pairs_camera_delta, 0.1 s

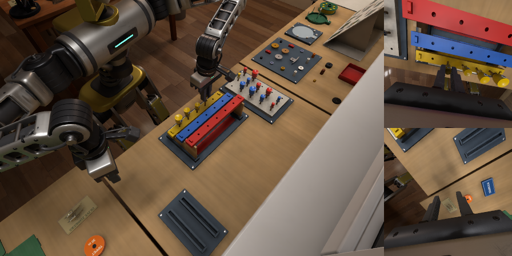R -198 105 542, 2 55 83, 47 73 -50, 40. L 50 -119 811, 2 56 83, -70 60 -39, 14. Base. Camera 1527, -2 -56 -83

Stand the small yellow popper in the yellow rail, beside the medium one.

L: position x=+0 y=+3 z=+4 rotation rx=+0.1 ry=+0.1 rz=+0.0 grip=-6 | base forward=+0 left=+0 turn_left=+0.0
